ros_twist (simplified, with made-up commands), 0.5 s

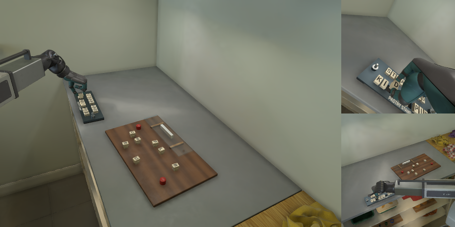R 649 401 55, 0 -1 -100, 96 -27 0, 2, tips 15 31 122, 15 64 122, 7 33 71, -8 28 64, -17 31 57. Base. Camera 216 -673 654, 60 59 -54, 72 -69 6

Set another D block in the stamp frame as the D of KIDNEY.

twist: {linear: {x: -0.001, y: 0.001, z: -0.003}, angular: {x: 0.00, y: 0.00, z: 0.00}}
gripper: {position: 0.000}
thumb: {thumb_x: 0.000, thumb_y: 0.000, thumb_z: 0.000}
index: {index_x: 0.000, index_y: 0.000, index_z: 0.000}
middle: {middle_x: 0.000, middle_y: 0.000, middle_z: 0.000}
ring: {ring_x: 0.000, ring_y: 0.000, ring_z: 0.000}
little: {little_x: 0.000, little_y: 0.000, little_z: 0.000}
cmd_vel: {linear: {x: 0.000, y: 0.000}, angular: {z: 0.000}}
